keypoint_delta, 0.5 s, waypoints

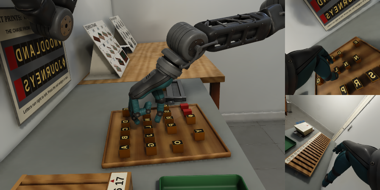R -266 -4 377, 0 100 0, -5 0 -100, 96, tips 15 -12 123, 21 106 124, 4 106 125, -13 107 122. L -9 280 567, 0 100 1, 100 0 5, 23, tips 15 -20 124, 15 -73 125, 6 -43 74, -10 -40 66. Camera 1213, -3 35 94, 100 8 0

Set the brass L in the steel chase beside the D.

R500500500 L500522501490500499509500500t500493500i500508500m500500500r500501500
